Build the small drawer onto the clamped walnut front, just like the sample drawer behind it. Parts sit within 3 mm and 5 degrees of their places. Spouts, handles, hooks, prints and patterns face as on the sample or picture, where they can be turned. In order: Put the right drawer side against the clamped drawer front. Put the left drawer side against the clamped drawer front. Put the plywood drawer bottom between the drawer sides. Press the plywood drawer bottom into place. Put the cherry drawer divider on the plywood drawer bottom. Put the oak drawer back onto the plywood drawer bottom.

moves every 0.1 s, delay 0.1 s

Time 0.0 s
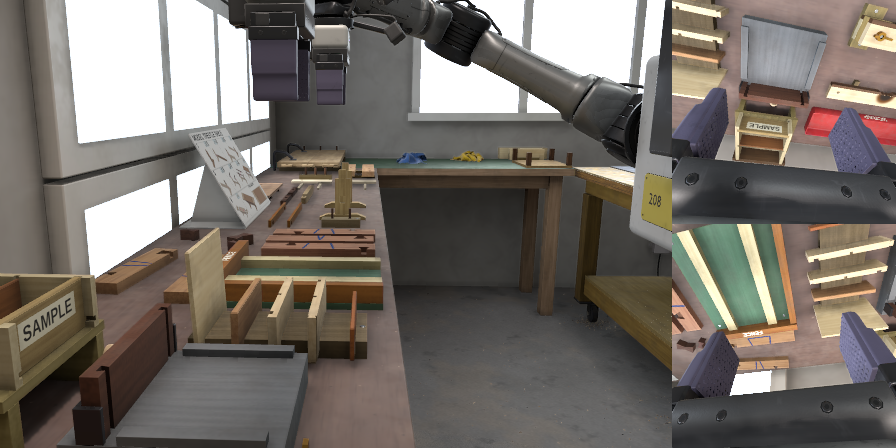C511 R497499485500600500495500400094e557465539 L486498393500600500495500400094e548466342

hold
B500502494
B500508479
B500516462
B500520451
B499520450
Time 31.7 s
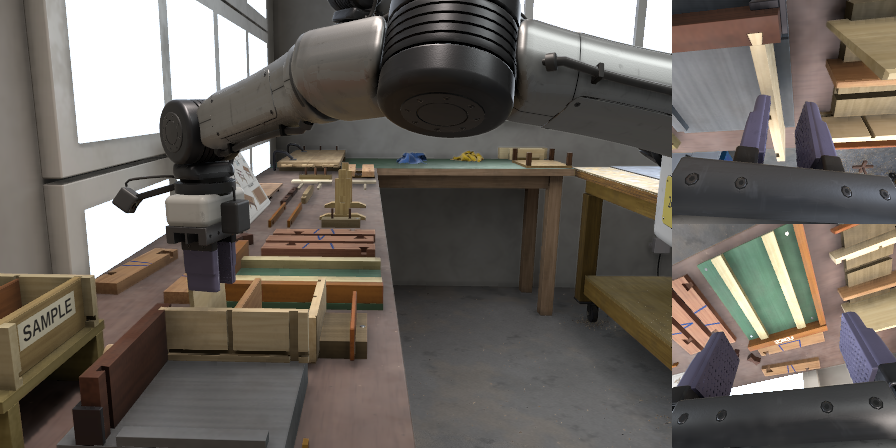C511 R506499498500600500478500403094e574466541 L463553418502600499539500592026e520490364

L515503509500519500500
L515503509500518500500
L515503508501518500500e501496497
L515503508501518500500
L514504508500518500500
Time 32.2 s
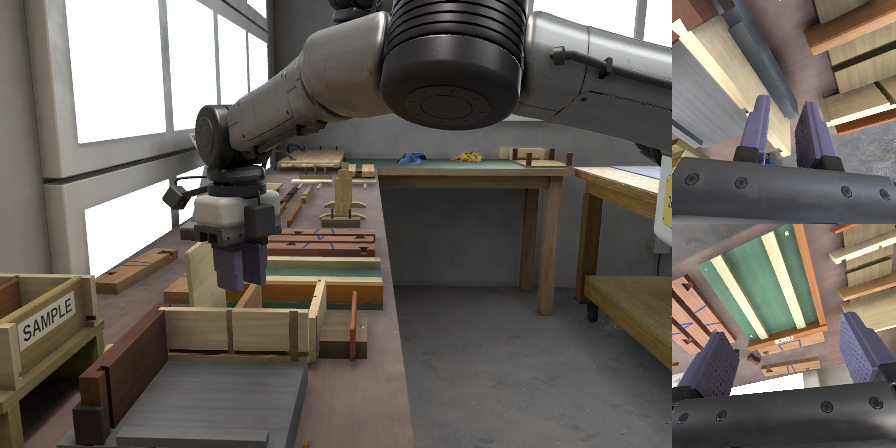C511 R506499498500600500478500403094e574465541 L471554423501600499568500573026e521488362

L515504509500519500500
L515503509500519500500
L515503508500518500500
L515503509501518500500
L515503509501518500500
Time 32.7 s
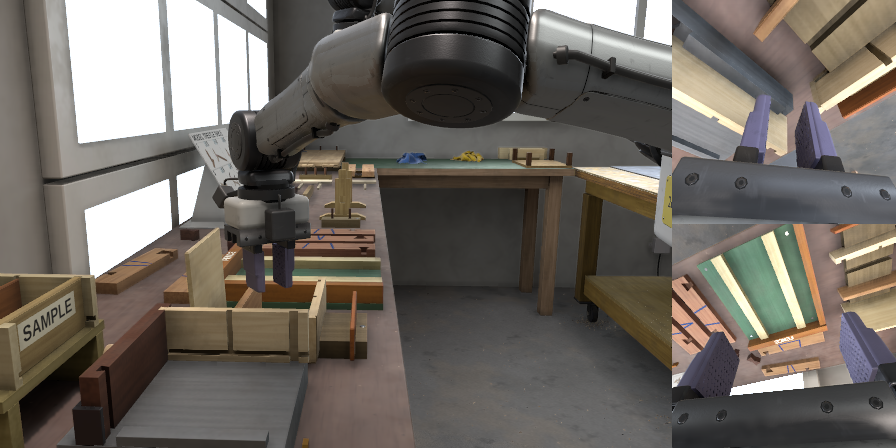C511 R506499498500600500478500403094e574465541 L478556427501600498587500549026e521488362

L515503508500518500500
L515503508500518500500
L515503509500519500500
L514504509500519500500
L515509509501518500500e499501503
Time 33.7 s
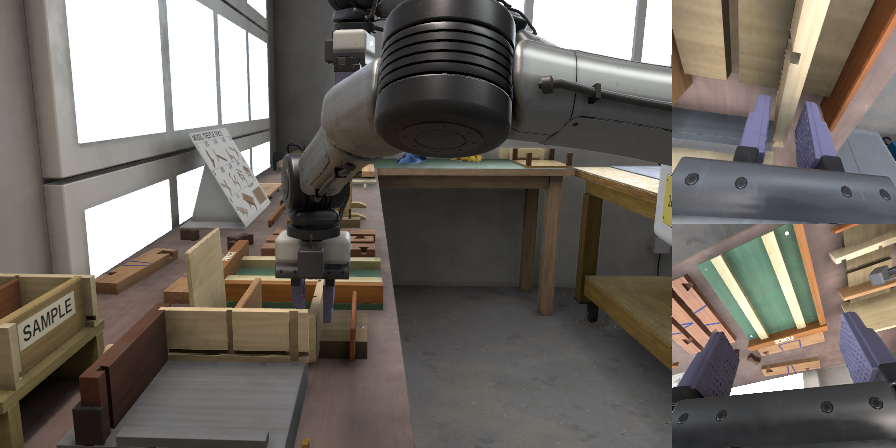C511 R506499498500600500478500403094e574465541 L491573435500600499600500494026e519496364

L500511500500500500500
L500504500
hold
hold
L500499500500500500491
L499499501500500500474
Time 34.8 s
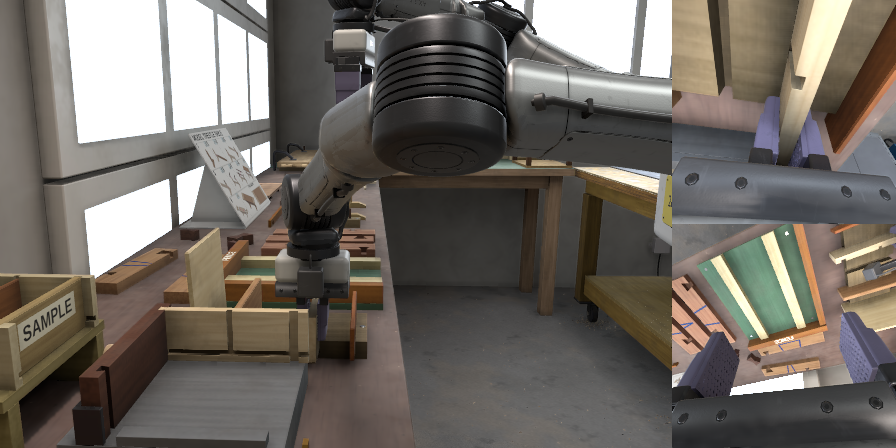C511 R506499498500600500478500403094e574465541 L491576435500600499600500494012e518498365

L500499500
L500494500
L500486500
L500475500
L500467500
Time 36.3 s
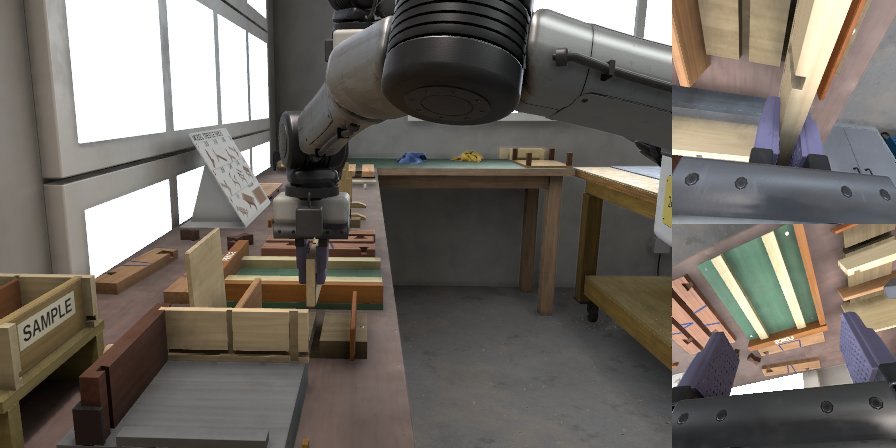C511 R506499498500600500478500403094e574465541 L490555434500600500600500493011e521488362

L485485477500516500500
L484494475500518500500
L483499474500519500500
L484499474500519500500e503501485
L483499474500519500500e503502486
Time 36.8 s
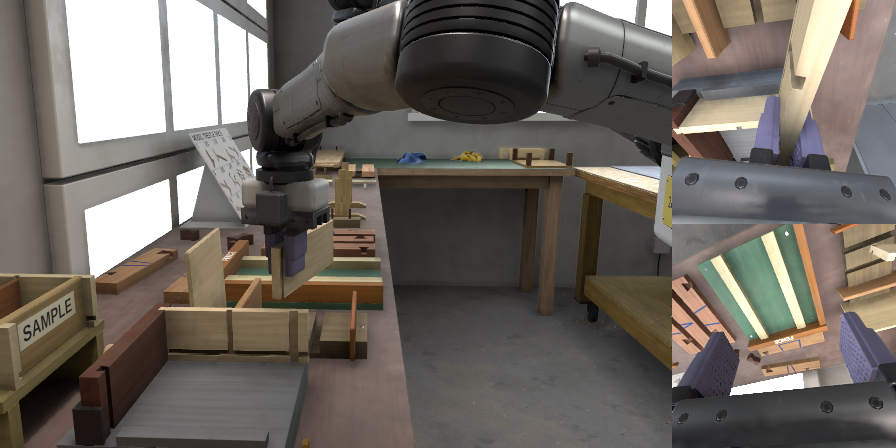C511 R506499498500600500478500403094e574466541 L482549422500600500592500462011e522487353

L483498475500519500500
L484499475500519500500
L484498474500519500500
L483499474500519500500
L483499474500519500500
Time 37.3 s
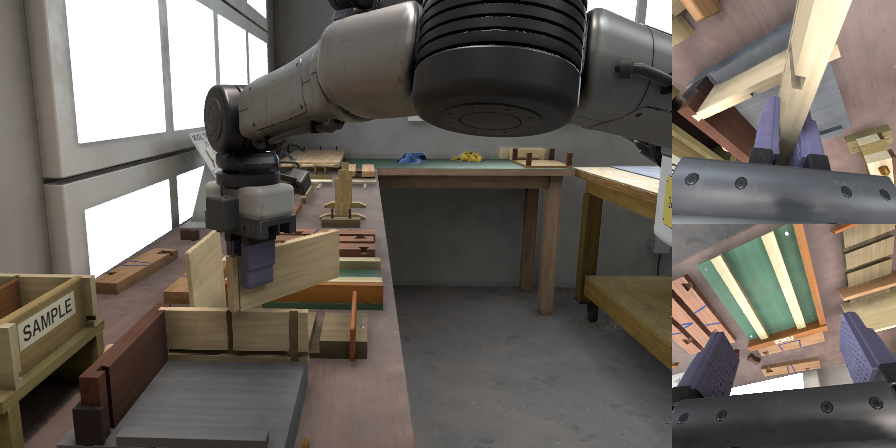C511 R506499498500600500478500403094e574466541 L473549408500600500573500432011e524490346

L484499475500519501500
L483498474500519501500
L483498474500519500500
L483498474500518500500
L484499475500519500500
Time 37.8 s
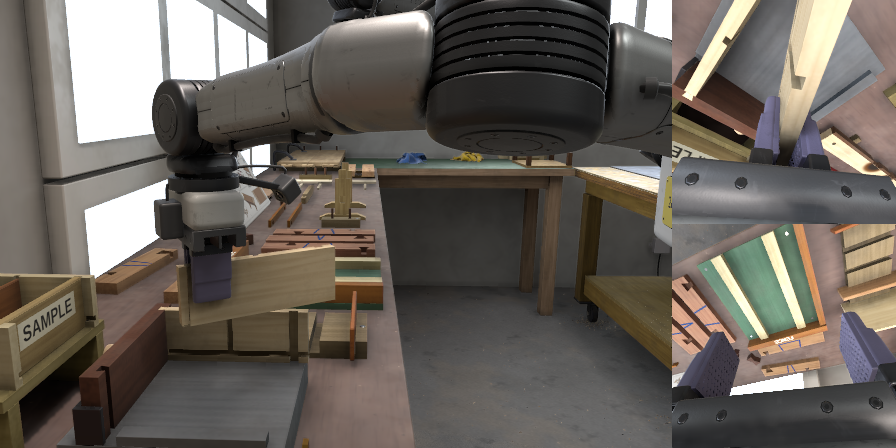C511 R506499498500600500478500403094e574466541 L463548392500600500542501409011e525493339

L484499475499519500500e501501497
L483498474499519500500
L483497474500519500500
L484499475500518500500
L486500478500516500500
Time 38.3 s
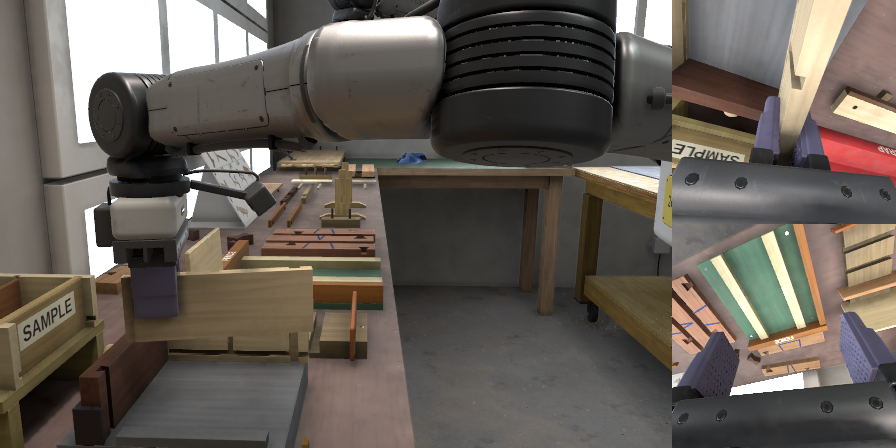C511 R506499498500600500478500403094e574465541 L454547378500600500508500400011e525495338

L490505485500512500500
L494509492500507501500
L498508497
L500505499
hold
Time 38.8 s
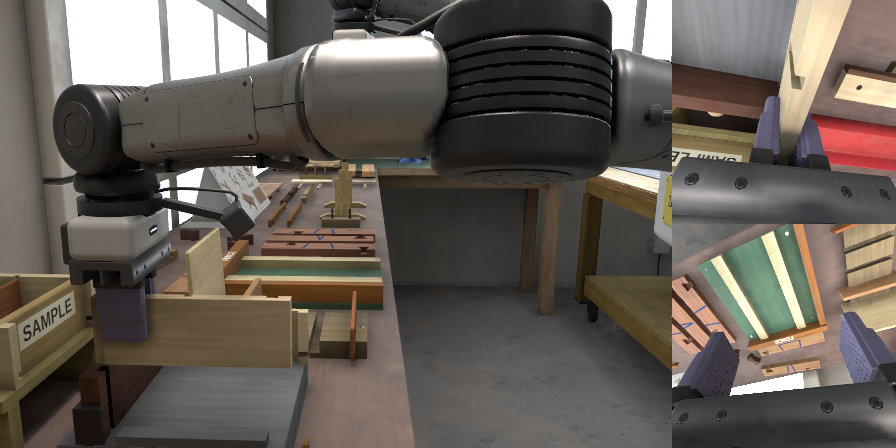C511 R506499498500600500478500403094e574465541 L452550374499600500496500400011e525498338

L500501500500500499500
hold
hold
L500499500
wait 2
L500501501
L499502501
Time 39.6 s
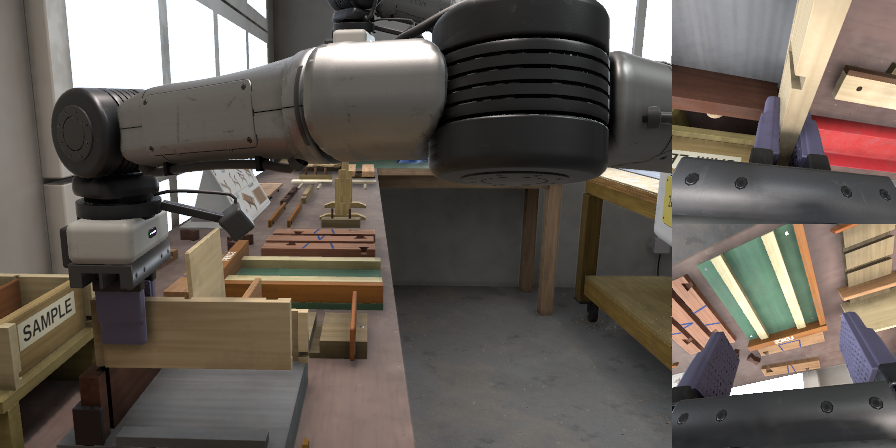C511 R506499498500600500478500403094e574465541 L452551374500600500496500400011e525498338

L499504500
L500504500
L500505500
L500507500
L500510500
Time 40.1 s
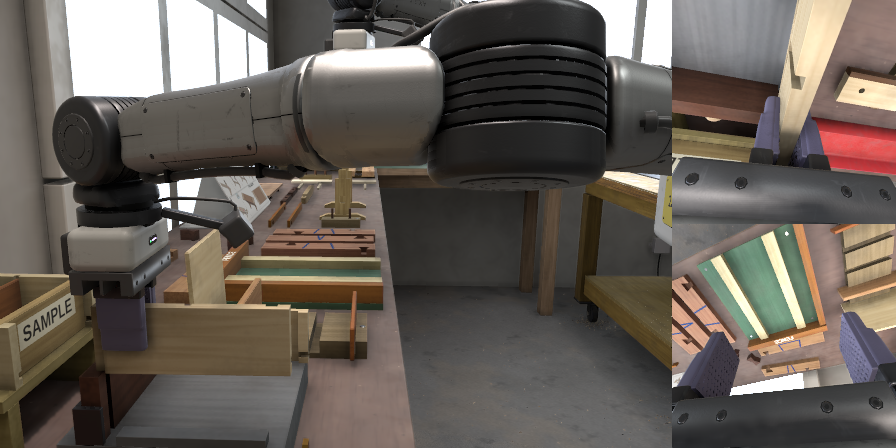C511 R506499498500600500478500403094e574465541 L451552374499600500496500400011e525499339

L501513500500501499500
L501515500
L501516500
hold
hold
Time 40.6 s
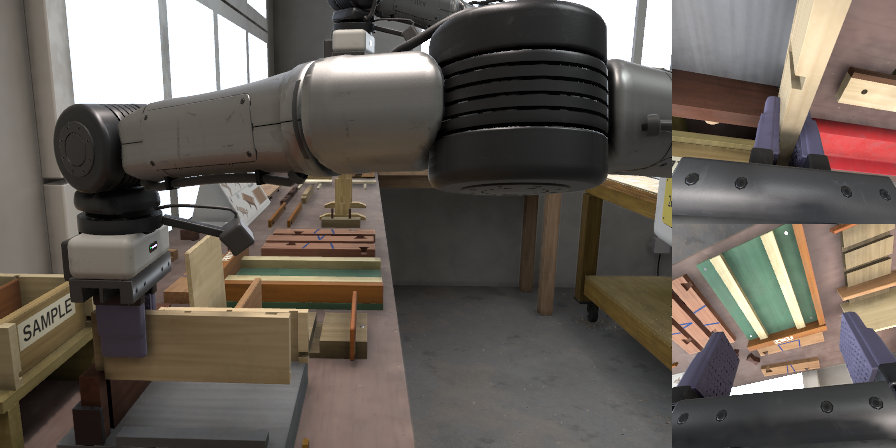C511 R506499498500600500478500403094e574465541 L451554374499600501495501400011e525499338

hold
L501521500
L501529500
L501533500
L501532500
L501532500
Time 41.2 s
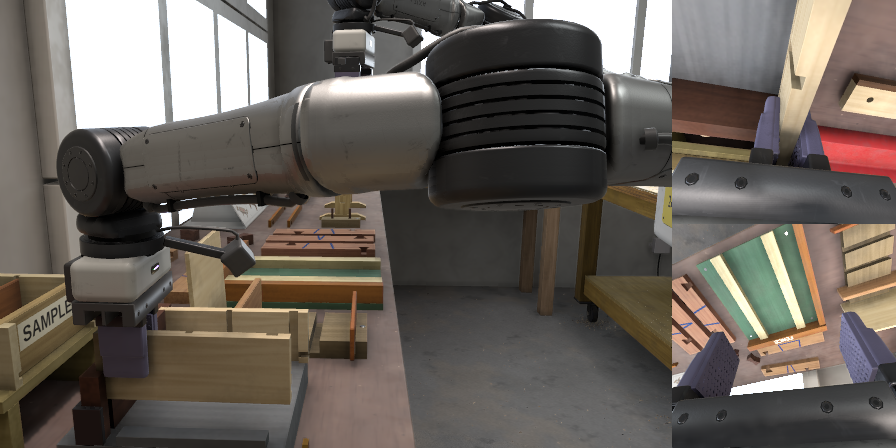C511 R506499498500600500478500403094e574465541 L451559374499600501495501400011e525502338

L501532500
L501532500
L501531500
L501525500
L501520500
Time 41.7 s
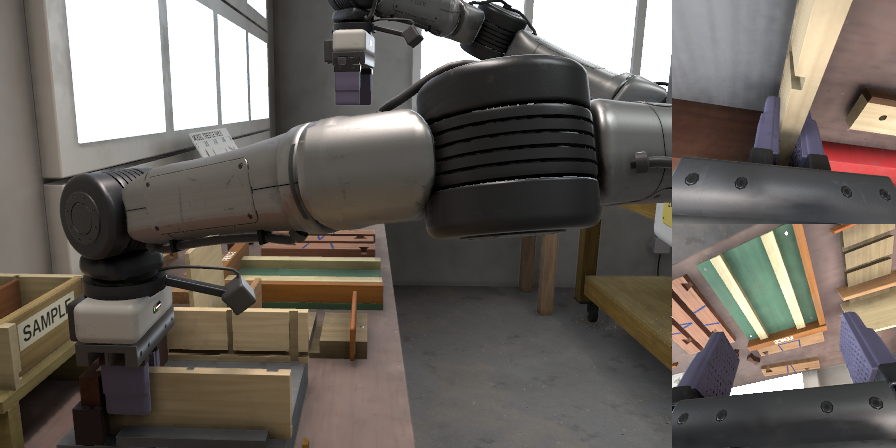C511 R506499498500600500478500403094e574465541 L451568374499600501495501400011e524507339

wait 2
L501511500
L500504500500500500510e499498502
L500502500
hold
L500501500
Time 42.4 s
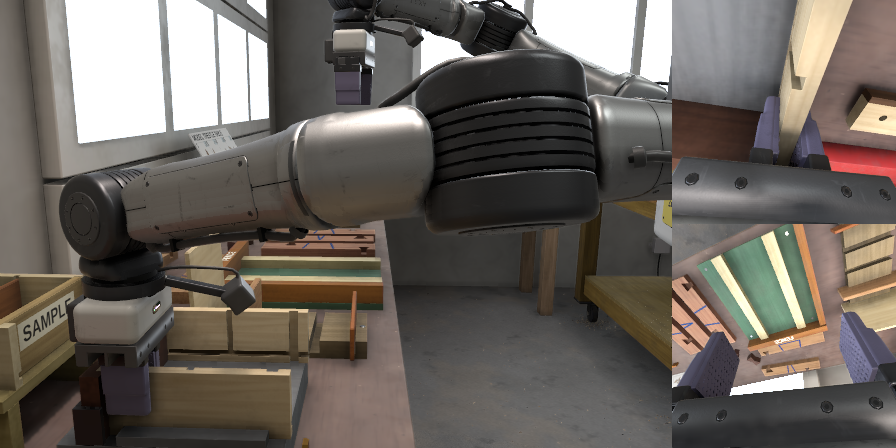C511 R506499498500600500478500403094e574465541 L451568374499600500495500400020e524506339

L500498500
L500491499
L500482499
L500472500
L500467500
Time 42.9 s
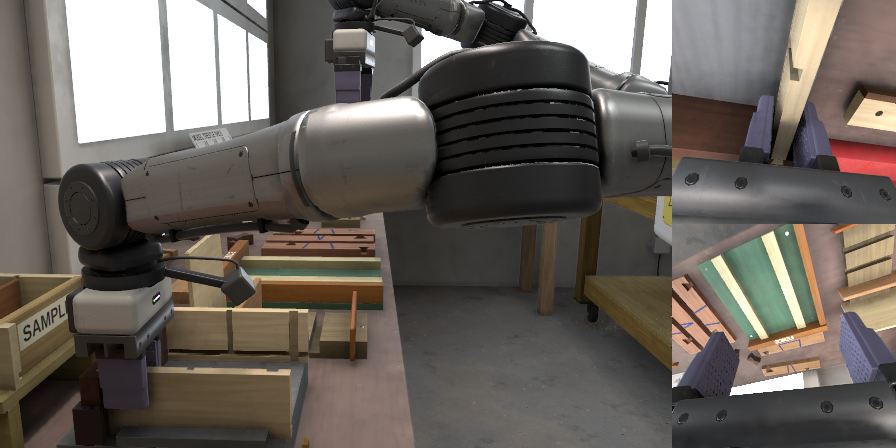C511 R506499498500600500478500403094e574465541 L451564374499600501495500400021e524504339

L500470500
L500480500
L500490501
hold
hold
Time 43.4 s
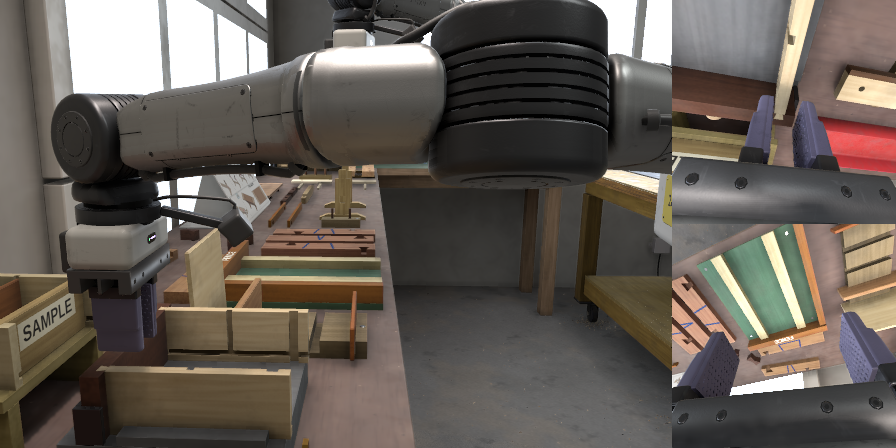C511 R506499498500600500478500403094e574465541 L451551374499600501495500400021e525498338

hold
R500500500 L500500500
R500495500e500496500 L500495500e500494501
R500487500e500488500 L500487500e500485501
R500479500e500480499 L499479500e500479500
R499476500e500478499 L499477500e500478500
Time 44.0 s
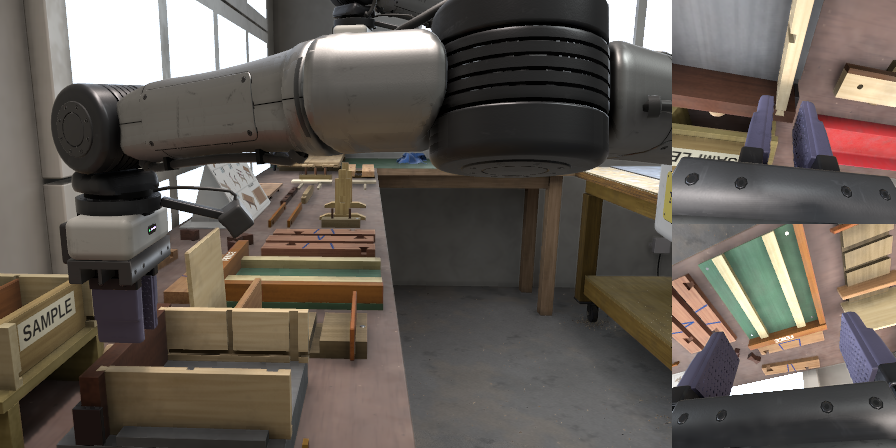C511 R506496498500600500478500403094e574463541 L451549374499600501495501400021e525495339

R500478500e500479500 L500479500e500479500
R500484500e500481501 L501484500e500482500
R500492500e500489501 L501492500e500490500
L500498499
hold
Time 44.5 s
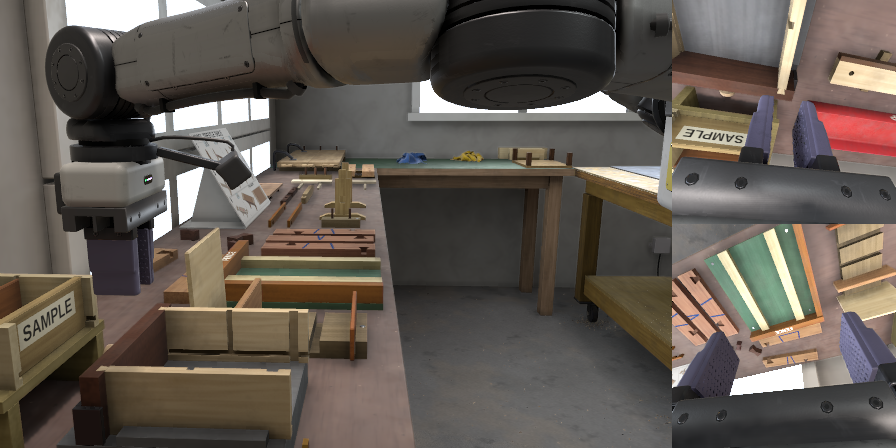C511 R506486498500600500478500403094e574453541 L451539374499600501495501400021e525485338

hold
hold
hold
B500496499
B502488497
